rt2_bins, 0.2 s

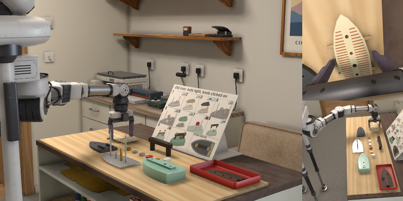R 832 350 30, 0 -1 -100, 100 0 0, 101. Base. Camera -355 -1483 580, 59 79 -17, 80 -60 0

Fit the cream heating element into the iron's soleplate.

0 128 128 128 128 128 128 71 128 128 128
